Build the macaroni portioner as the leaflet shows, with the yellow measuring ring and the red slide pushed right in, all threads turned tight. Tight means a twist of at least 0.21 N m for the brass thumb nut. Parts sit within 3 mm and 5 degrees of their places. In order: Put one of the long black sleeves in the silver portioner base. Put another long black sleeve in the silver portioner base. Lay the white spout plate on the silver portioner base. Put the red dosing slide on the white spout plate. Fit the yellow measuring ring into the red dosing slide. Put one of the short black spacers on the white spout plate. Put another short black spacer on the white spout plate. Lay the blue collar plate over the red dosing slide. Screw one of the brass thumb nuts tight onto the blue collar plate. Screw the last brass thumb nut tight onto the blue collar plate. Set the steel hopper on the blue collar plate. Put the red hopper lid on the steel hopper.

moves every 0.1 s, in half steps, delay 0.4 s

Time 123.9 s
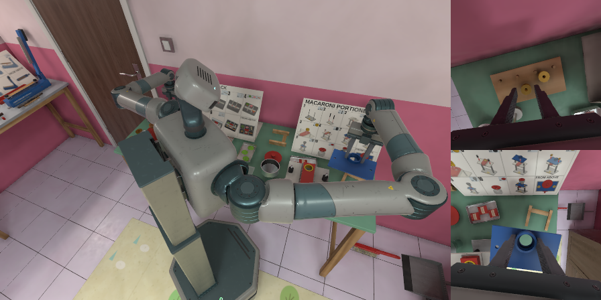C547 R623692414501600501586499449052e613632326 L398735576500600500588500453044e356655499

R360480441497486504500e499486503
R363482442497486504500e500484509
R366484444499486503500e499478516
R383486451499488503500
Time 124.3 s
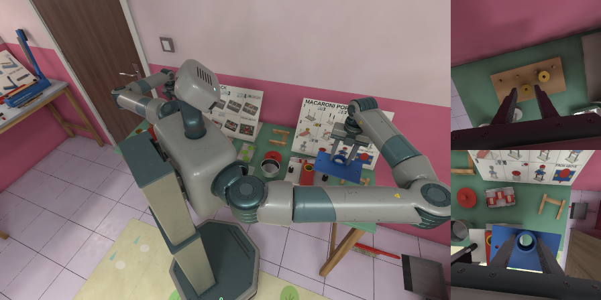C547 R601686406501600501589499455052e612629318 L398735576500600500588500453044e356656499

R409490460
R439494471499494503500
R466498482
R484500491498498501500
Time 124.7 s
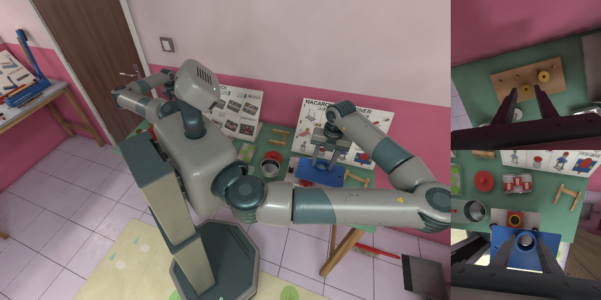C547 R583683398501600500592499461052e611627315 L398735576500600500588500453044e356656499

hold
hold
hold
hold
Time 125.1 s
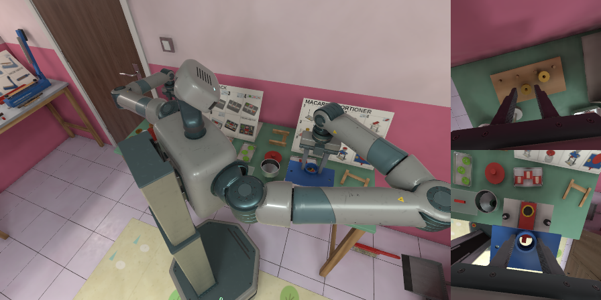C547 R573682394500600500593500464052e611625315 L398735576500600500588500453044e357656499

R505506509
R509510522
R518520547
R525526564
R528534574
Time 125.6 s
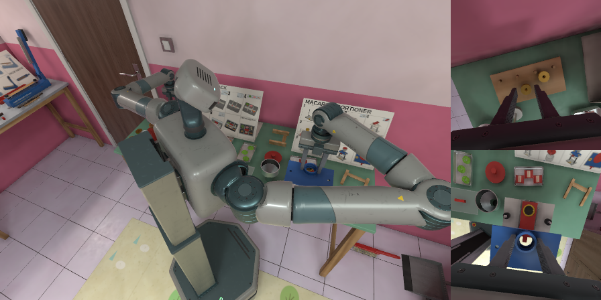C547 R573682394500600500593500464052e611625316 L398735576500600500588500453044e356656499

R529538571
R523538556
R513534534
R506524515
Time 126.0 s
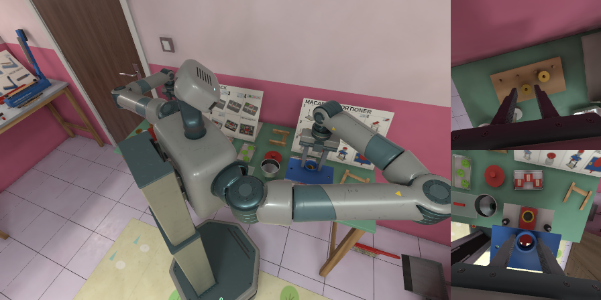C547 R575684400500600499593500464052e612626322 L398735576500600500588500453044e356656499

hold
hold
hold
R501500497
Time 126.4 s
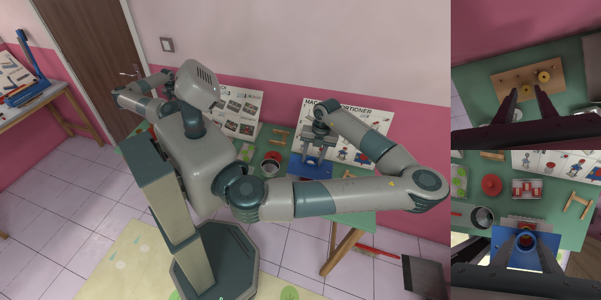C547 R579690411500600499593500464052e613630330 L398735576500600500588500453044e356656499

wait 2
R498504496
R499510498
R499514498
R501516497
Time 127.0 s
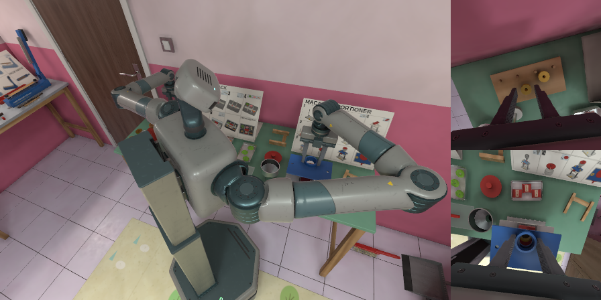C547 R579692412500600500593500464052e613631331 L398735576500600500588500453044e356656499

R500516496
R500516496
R498516496
R498516496
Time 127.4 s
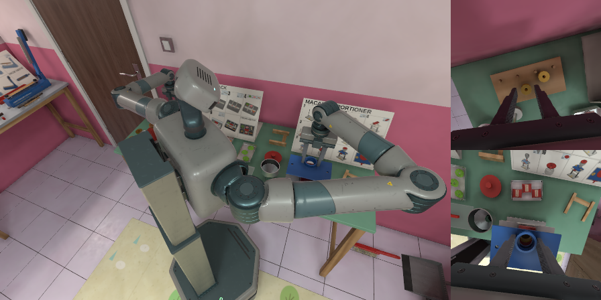C547 R579693412500600500593500464052e613632331 L398735576500600500588500453044e356656499

R498518496
R498518496
R501518497
R501514497
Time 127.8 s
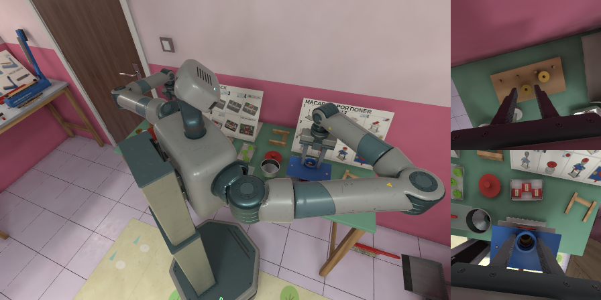C547 R579696412500600500593500464052e613634331 L398735576500600500588500453044e356656499

R501510497
hold
hold
hold
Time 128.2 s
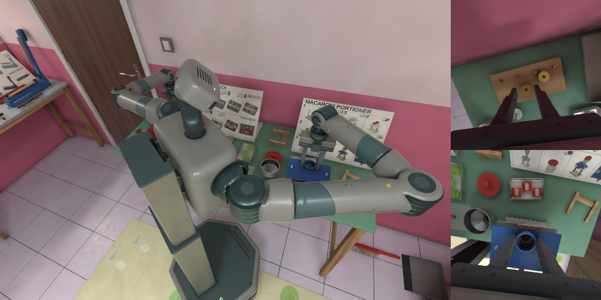C547 R579698412500600500593500464052e613635331 L398735576500600500588500453044e356656499

R498500496503500501511 L500490496500496500500
R498502496 L502482495500492500500
Re500496525 L502490495500490500500
R500500496500500500500 L502504495500490500500e517496520
R502486495 L500512496e517498520
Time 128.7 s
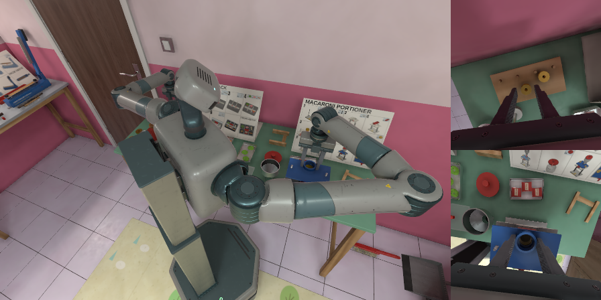C547 R579699412500600500593500464052e613636331 L398735576500600500588500453044e356656499

R507470492 Le518504522
R526456477
R552454457e497470468
R578466438
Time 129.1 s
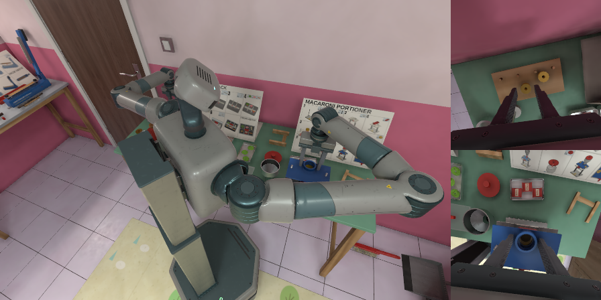C547 R579699412500600501593500464063e613635330 L399733576500600500590500457044e356655499

R596482424
R606494419
R609500415
R609504415
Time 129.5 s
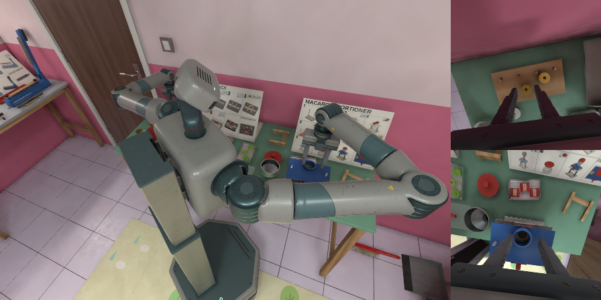C547 R584692408500600500593500464063e612632322 L398735576500600500591500458044e356656499

R609508415
R611514414e486506453
R611518414e486504457
R610520412
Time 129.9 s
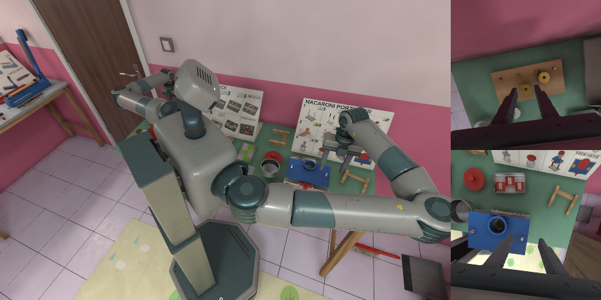C547 R599691398499600501593501464063e611633310 L398735576500600500591500458044e356656499

R609518415
R609520415
R609520415
R604518418
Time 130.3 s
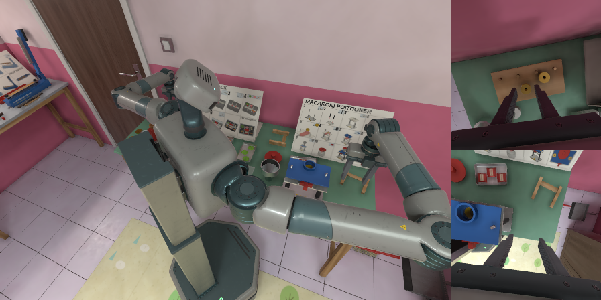C547 R616692385499600500593501464063e607634297 L398735576500600500591500458044e356656499

R596516424
R576514439
R555512455
R531508472
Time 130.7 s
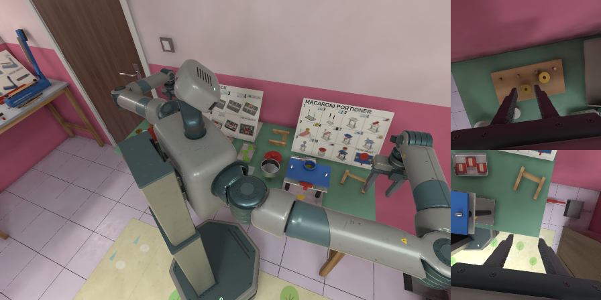C547 R634695372499600500593501465063e604636289 L398735576500600500591500458044e356656499

R515504485
hold
hold
hold
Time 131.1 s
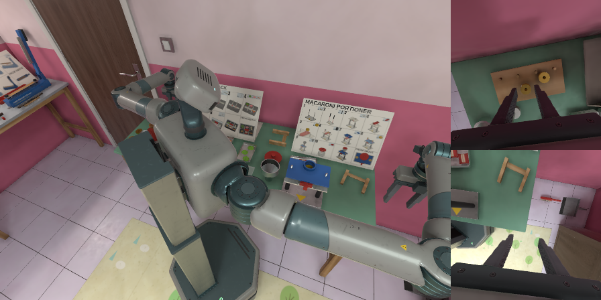C547 R648697362499600500593501464063e603638286 L398735576500600500591500458044e357656499

hold
hold
L502500495
L502498495
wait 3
L499514494
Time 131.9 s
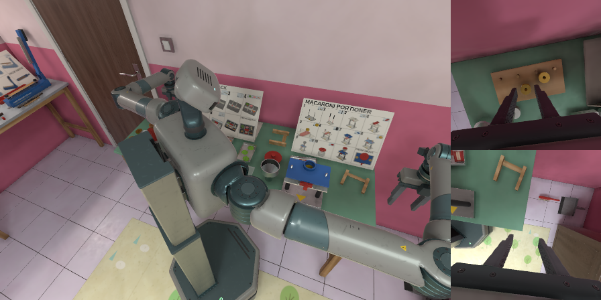C547 R650698360500600500593500464063e602638286 L398735576500600500591500458044e357656499

L496526493
L495536491
L496536493
L499526494
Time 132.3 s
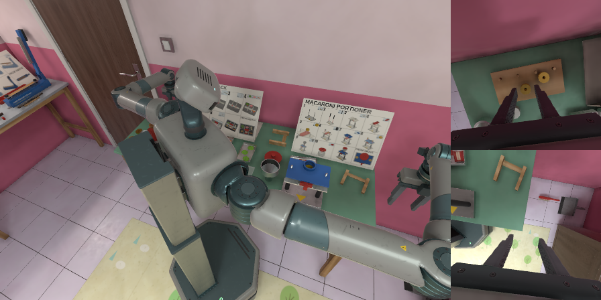C547 R650698360500600500593500464063e602638286 L399735575500600500591500458044e356656499

hold
hold
hold
hold
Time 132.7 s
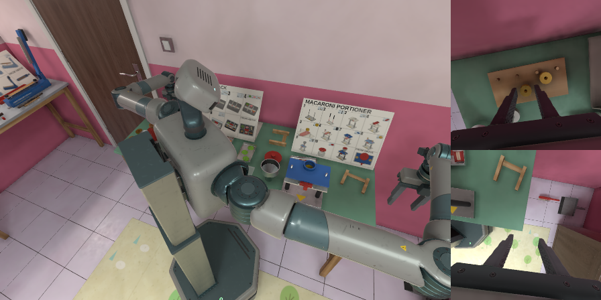C547 R650697360500600500593500464063e602638286 L398740575500600500591500458044e357656499

L500500496500500500460
L500500496500500500460
L500500496500500500470
hold
hold
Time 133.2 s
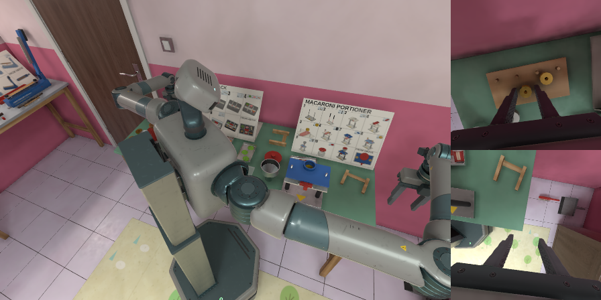C547 R650698360500600500593500464063e602638286 L398741575500600500591500458043e357656499

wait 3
L501490497
L501474497
L508450489e512498514
L521424475
L545406453
L573398429
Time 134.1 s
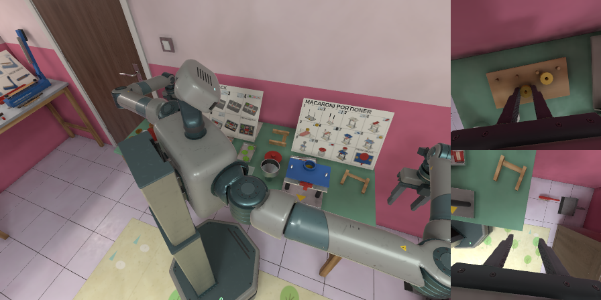C547 R650698360500600500593500464063e602638286 L398740575500600500591500458029e357656499

L595396411e510490515
L609396399e518488525
L617404393497498499500e524490533
L625416391e537480548
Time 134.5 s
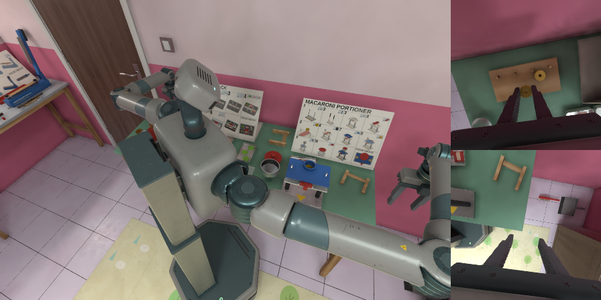C547 R649697360500600500593500464063e602638286 L402728571500600501591501459029e355656496

L633436389e548474561
L641456387e558466571
L648472386e576458584
L651482388497498499500
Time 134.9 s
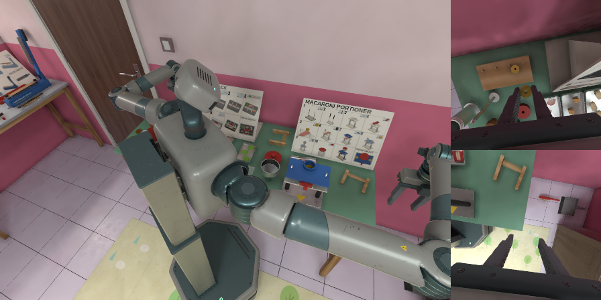C547 R650698360500600500593500464063e602638286 L417714559500600501591501459029e355655497

L654486389
L658486392
L658486393
L660488392e666422595
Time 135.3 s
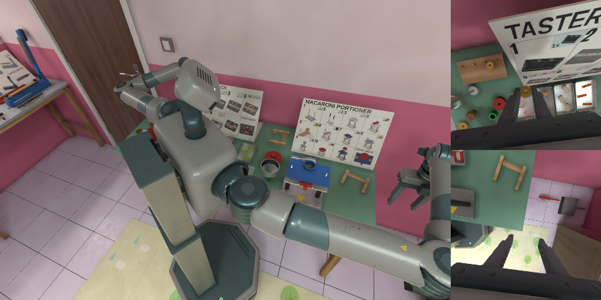C547 R650698360500600500593500464063e603638286 L439705542499600501591501459029e362652505

L660488392
L659486391499498498500
L657486390
L654488384e712432541
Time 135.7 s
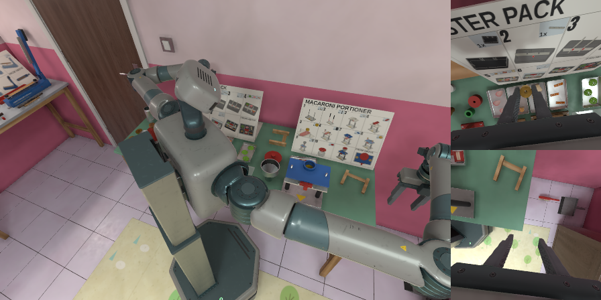C547 R650697360500600500593500464063e602638286 L464703526499600501592501460029e379642521

L652488381e714442524
L650488377e714446506
L647488372496498497500e711454488
L643488368
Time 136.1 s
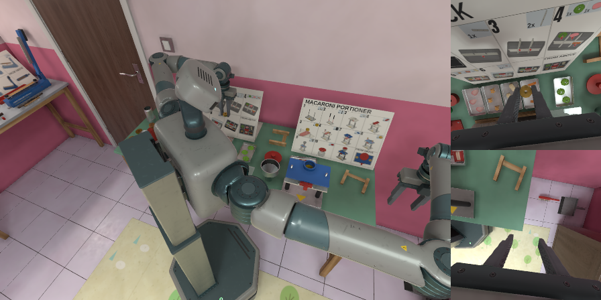C547 R650698360500600500593500464063e602638286 L489701510499600501592501461029e409629534

L638488363
L634488361499498498500
L633488357e686480428
L629488355e674484419
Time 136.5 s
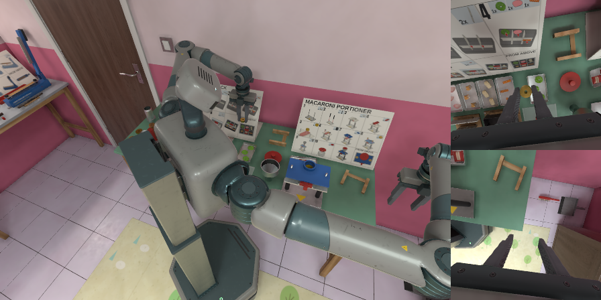C547 R650698360500600500593500464063e602637285 L516698490499600501592501461029e452617535

L626488349e662486409
L623488349499498498500e652492402
L621488348e642498393
L618488347e633502384
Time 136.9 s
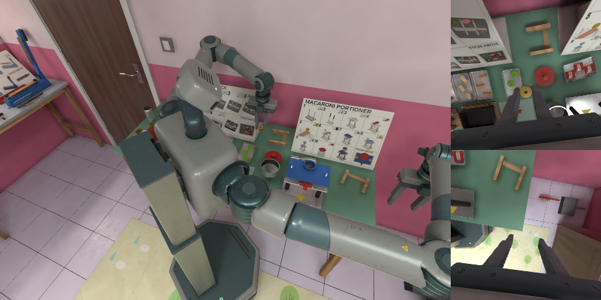C547 R650698360500600500593500464063e602638285 L537696469499600501593501462029e484612525

L617488345e623506378
L614488344499498498500e613510372
L613488342e603514366
L611488342e593516360
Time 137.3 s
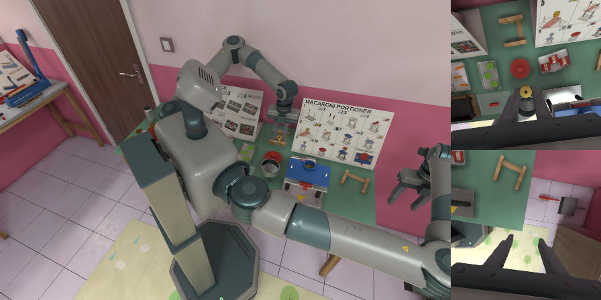C547 R650698360500600500593500464063e602638285 L555694450499600501593501463029e503609511

L607490348e583524361
L598492360e568526369
L579502384e551528391
L557512415498498496500e535530425
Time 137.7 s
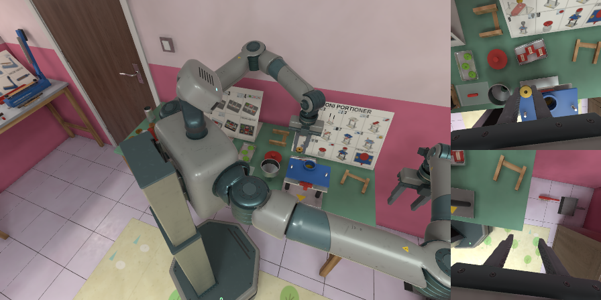C547 R650698360500600500593500464063e602638285 L575692423499600501593502464029e527609483

L535518447e520524457
Le510520485
hold
L502504495500500500500
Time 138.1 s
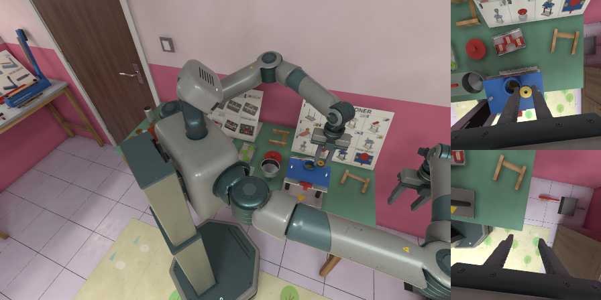C547 R650698360500600500593500464063e602637285 L589691404499600501593502464029e536611466

hold
L500502496
hold
L498504496
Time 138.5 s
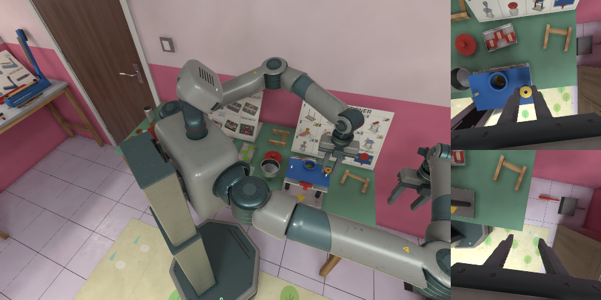C547 R650697360500600500593500464063e602637286 L593693398500600500593500465029e538613460

L498508496
L499512498
L499516498
L498518496
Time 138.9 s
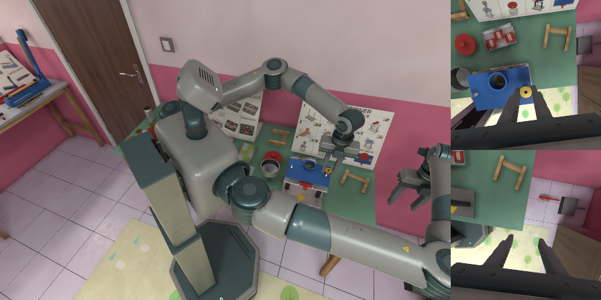C547 R650698360500600500593500464063e602637285 L594693398500600500593500464029e539614460

L498518496
L498516496
L500516496
L500512496
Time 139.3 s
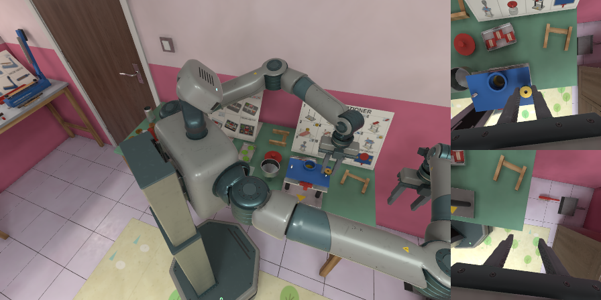C547 R650698360500600500593500464063e602637285 L594694398500600500593500464029e539614460

hold
L498504496
hold
hold
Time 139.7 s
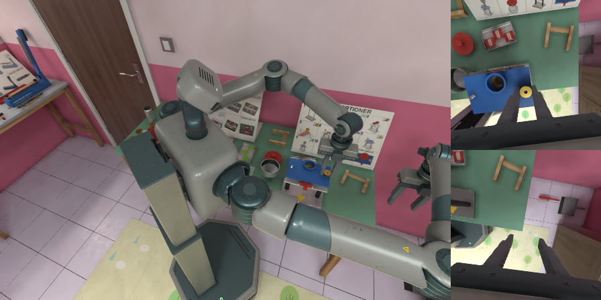C547 R650698360500600500593500464063e602637286 L593697398500600500593500464029e539616460

L500502496500546500500
L500502496500594500500e499524516
L500502496500630500500
L500502496500644500500e499528519
L500502496500650500500
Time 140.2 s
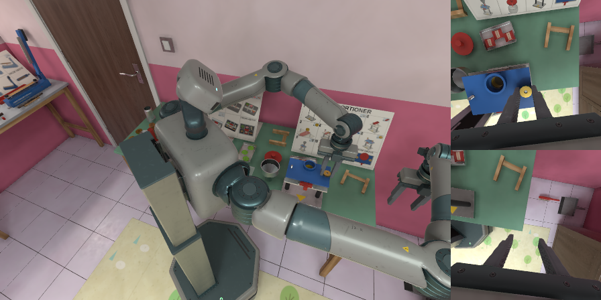C547 R650698360500600500593500464063e602637286 L593697398500600500593500465028e539616460

L500502496500652500500
L500502496498654501500e499528519
L500502496498654501500
L500502496500652500500
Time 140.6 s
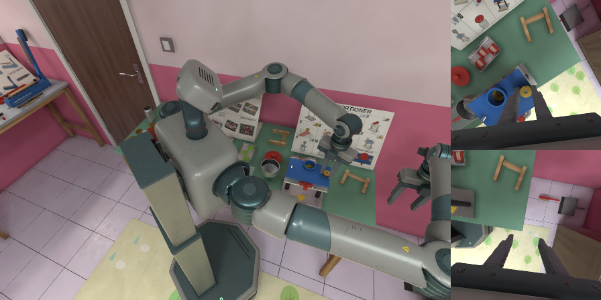C547 R650698360500600500593500464063e602637285 L593697398500600500559501419028e540619461

L500502496500652500500e499524514
L500502496500652500500
L500502496498654501500
L500502496498654501500e499522514
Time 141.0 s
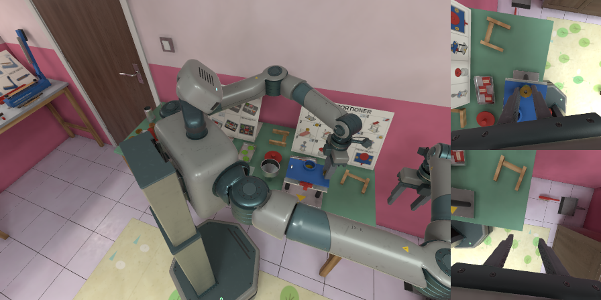C547 R650697360500600500593500464063e602637285 L593697399500600500479500402028e540623462

L500502496498654501500
L499502494500652500500
L499502494500652500500e498520513
L499502494500652500500
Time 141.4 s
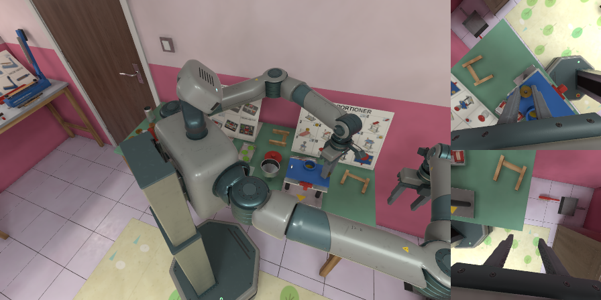C547 R650698360500600500593500464063e602638285 L593697399500600501414500450028e540626462

L499502494500652500500
L499502494500652500500e498516510
L499502494500652500500
L499502494500652500500
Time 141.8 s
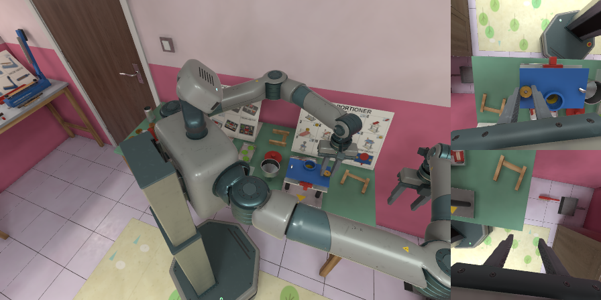C547 R650698360500600500593500464063e602637285 L594698399500600500405500531028e541628462

L499504494500652500500e498514510
L499504494500652500500
L499504494501644502500
L499502494501604502500
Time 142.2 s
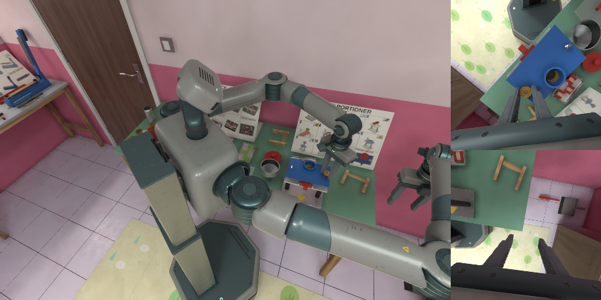C547 R650698360500600500593500464063e602638285 L594698399500600500460500591028e541630463

L499502494500560500500
hold
hold
hold
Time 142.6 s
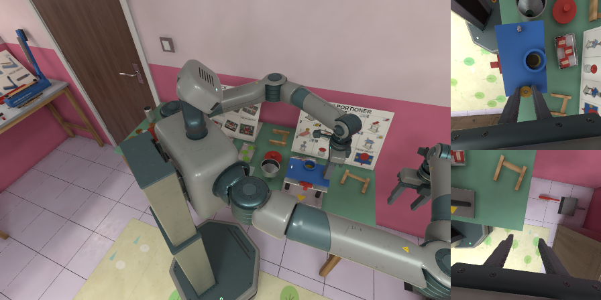C547 R650697360500600500593500464063e602637285 L594698398500600500540500591028e541631463

hold
L498504496500454500511e497500511
L498504496500408500500
L496504497500370500500
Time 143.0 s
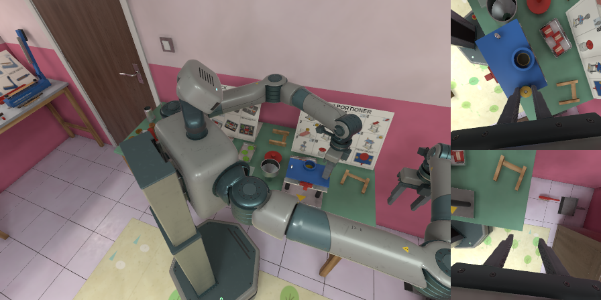C547 R650698360500600500593500464063e602638285 L594698398500600500563500578028e541632462

L498502496500352500500e498498508
L499500498500346500500
L499500498500344500500
L499500498500344500500e497496511
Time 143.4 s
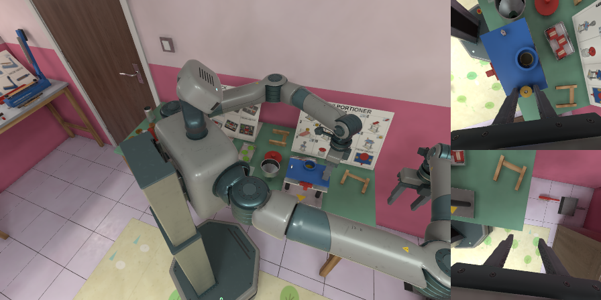C547 R650698360500600500593500464063e602637285 L594698398500600500547500588039e541631462

L499502498500344500500
L498502496500344500500e498490508
L498502496500344500500
L498502496500344500500
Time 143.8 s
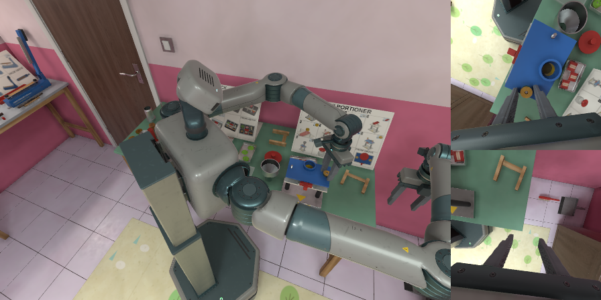C547 R650698360500600500593500464063e602638285 L593698398500600500467500594039e541630462

L500502496500344500500e498494505
L501502497500344500500
L501500497501344502500e497488504
L498500496501344502500
